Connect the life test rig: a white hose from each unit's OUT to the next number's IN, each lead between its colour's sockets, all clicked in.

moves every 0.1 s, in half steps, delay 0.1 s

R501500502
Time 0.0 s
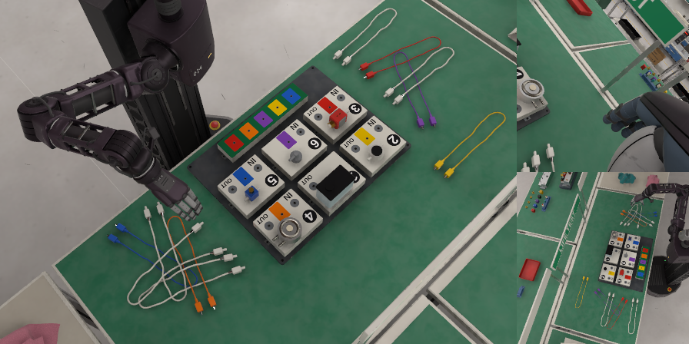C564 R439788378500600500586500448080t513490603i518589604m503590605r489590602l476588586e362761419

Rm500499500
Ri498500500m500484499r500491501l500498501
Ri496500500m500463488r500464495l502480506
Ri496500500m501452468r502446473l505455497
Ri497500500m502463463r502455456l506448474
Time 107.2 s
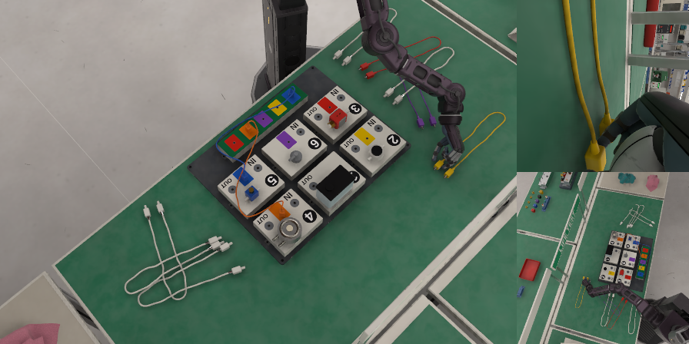C564 R615868437446569451568500426012t512522604i512557605m506536562r491534556l482533549e569807506

Ri500495500
Rt501504500i501494500
Rt500504500i501494500
Rt500502499i500497499
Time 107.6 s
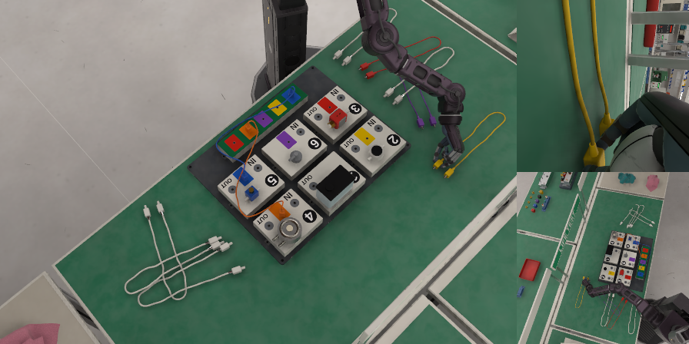C564 R615868437446569451568500426005t512526605i513552606m506536562r491534556l482533549e569807506

Rt501507498i501493497m500500498r500500499
Rt501512496i502488495m500500497r500500497l501500498
Rt501513496
Rt501513496i502488496m500500497
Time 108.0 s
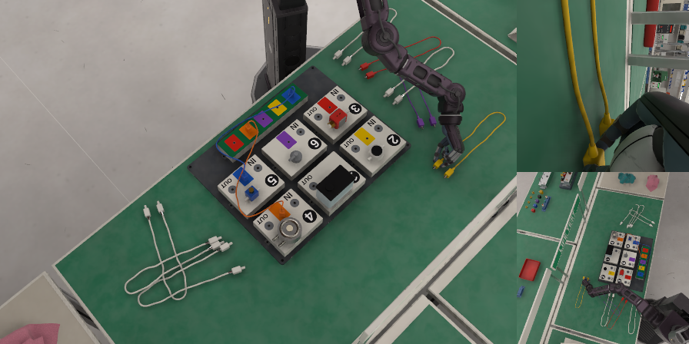C564 R615868437446569451568500426004t512527604i513550605m506536560r491534553l482533548e569807506

Rm500500497r500500498l501500498
Rr500500498
Rm500500497r500500498l500500498
R495482503504502495500
R488454503511504488500m500500497r500500498l500500498
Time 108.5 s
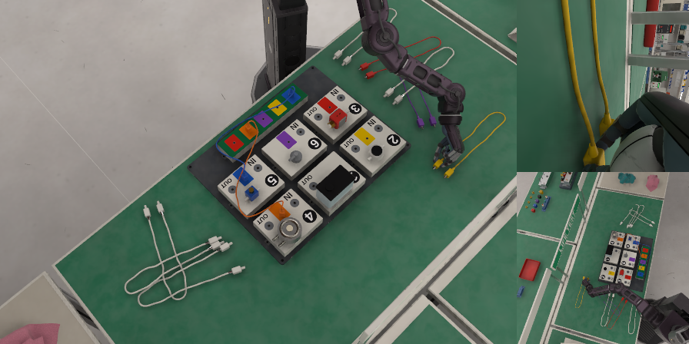C564 R615868437447569451567500426004t512527604i513550605m506537556r492533551l482533546e569807506

R475426505519510478500
R460408512526514470500
R449414517530516463500t502513496m500501498r500501498l500501499
R439442520530518458500
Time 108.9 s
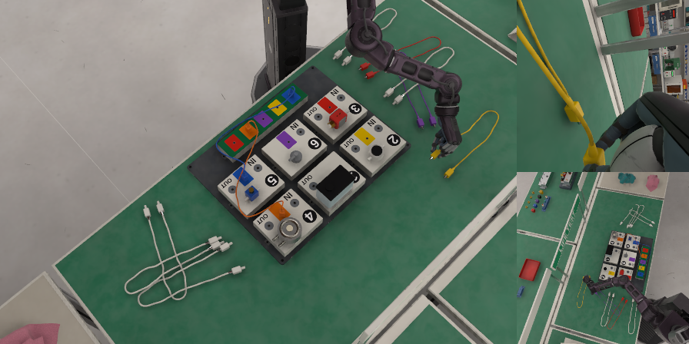C564 R607851440460587470561500420004t512527604i513550605m506537554r492534549l482534544e550797499

R430472521529518457500
R422490521529518457500
R417498524526518456500
R416500525526520456500
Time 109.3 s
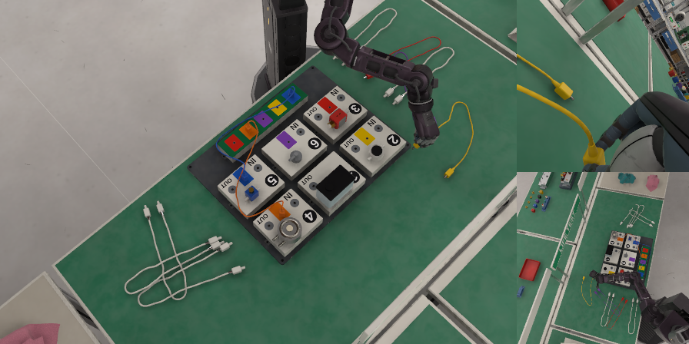C564 R595847444484598491551500414004t513527604i513550605m506538553r492534548l482534544e535801503

R416500525523518456500
R419500526522518454500e437536567
R421500526521518452500e452542571
R426502526520518451500
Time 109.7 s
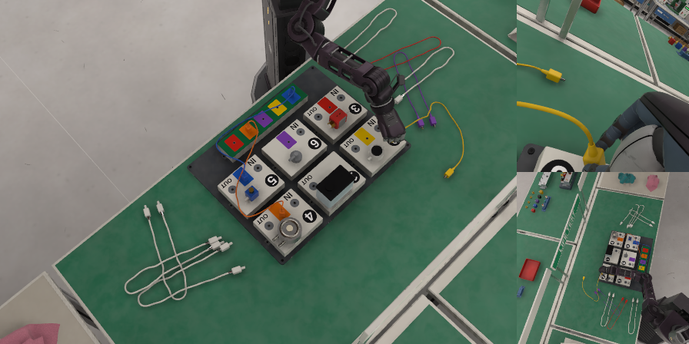C564 R577847449518598509539501408004t513527604i513551605m506538553r492534548l482534544e518808516

R432504524516518453500
R440510521514518452500
R452514518513516455500
R466516513510514462500
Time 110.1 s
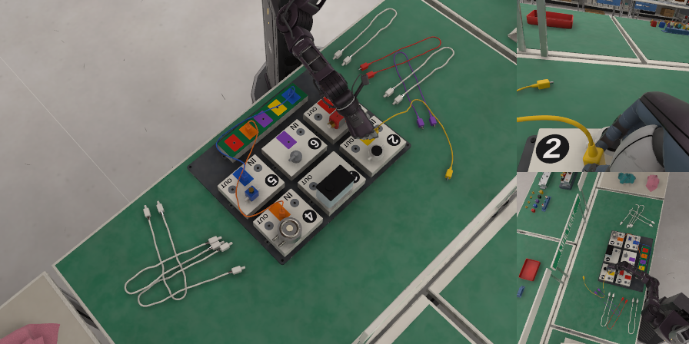C564 R564848454553584515527501404004t513527604i513551605m506538553r492534548l482534544e510815530

R480512509507510474500
hold
hold
hold
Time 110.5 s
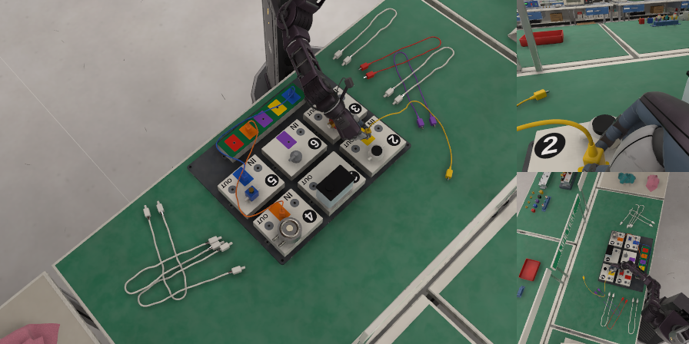C564 R560850455566574515521501402004t513527604i513551605m506538553r492534548l482534544e510819536

hold
R502498503500500500500
R504500502
R504500502
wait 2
R501504502498500494500
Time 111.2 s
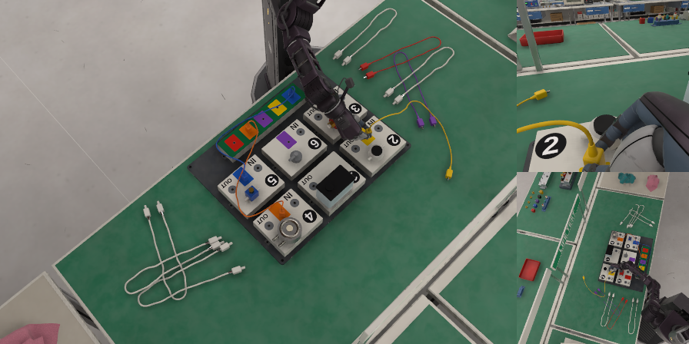C564 R561850455566574515521501402004t513527604i513551605m506538553r492534548l482534544e510819536

R501510502498500489500
R501514502499500491500
R501514502
R501510502
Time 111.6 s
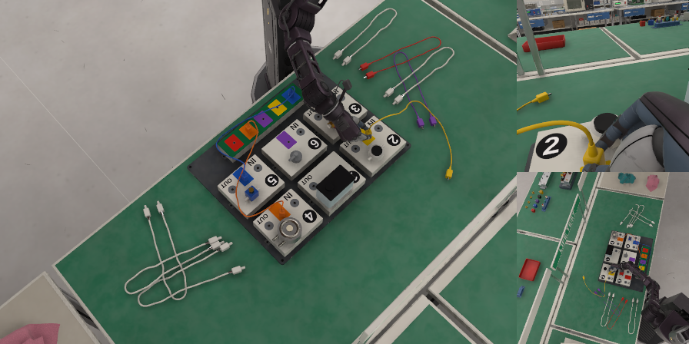C564 R561853455570570515522499402004t513527604i513551605m506538553r492534548l482534544e513821536

R502508503
R502506503
R502508503
hold
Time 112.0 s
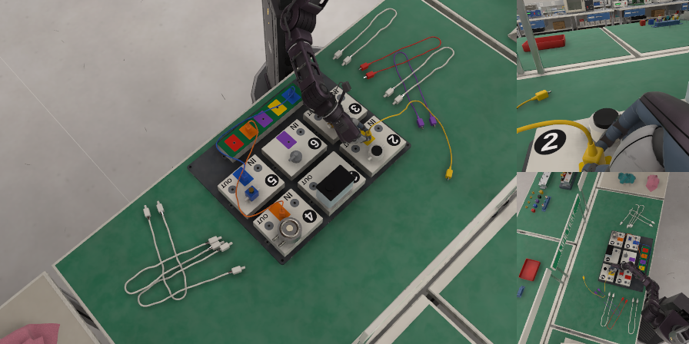C564 R561854455570570515522499402004t513527604i513551605m506538553r492534548l482534544e513821536

hold
hold
Rt500518493i503483493r500501499l500501499
R499504503t500520492i503481492
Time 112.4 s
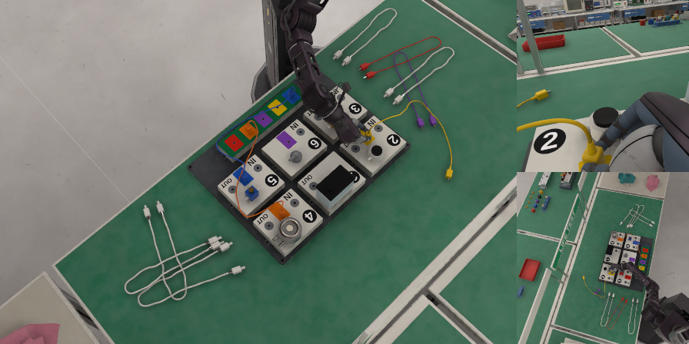C564 R561854455570570515522499402004t514527604i513551605m506538553r492534548l482534543e513821536

R499510503
R501514504i503480492r500501499
R502518503
R502522503
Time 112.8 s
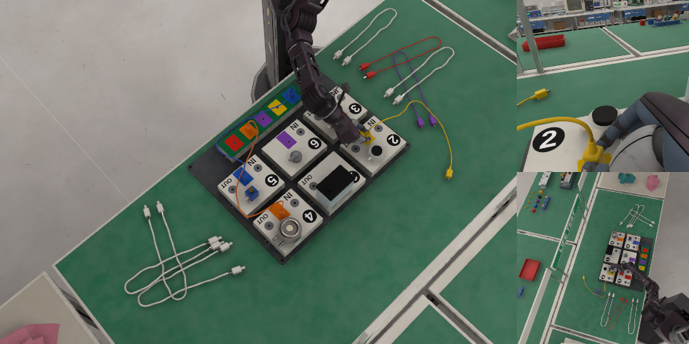C564 R561855455570570515522499402003t515528604i518551606m506538553r492535547l482535543e514822537

R502520503
R504522502
R503522501t501519493i494480491
hold
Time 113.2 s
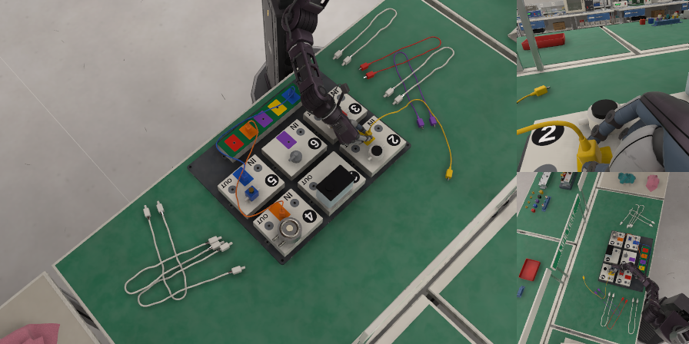C564 R561858455570570515522499402002t514528604i523549606m506538553r492536547l482535543e515822536

Rt502519493i495479490
hold
Rt503519493i499479490
hold
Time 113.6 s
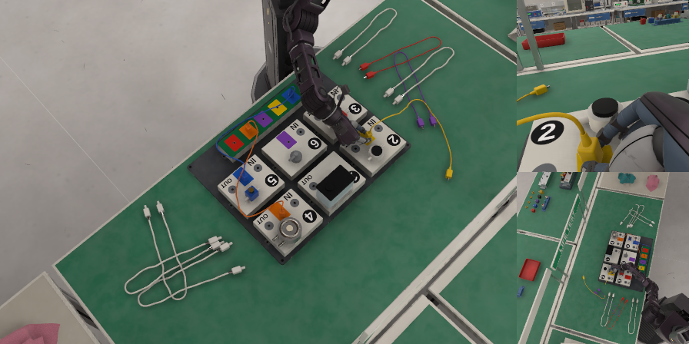C564 R561858455570569515522499402003t515528604i516551606m506538553r492536547l482535543e515822536

Rt500519493i501480491
hold
hold
R501506502
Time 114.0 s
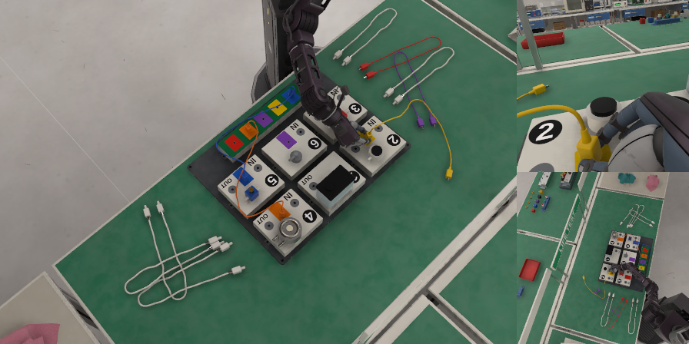C564 R560858455570570515522499402003t518528604i519551606m506538553r492536547l482535543e515823536

R497506499t498519493i497479490
R497508499
R498512501
R499514503i501480491
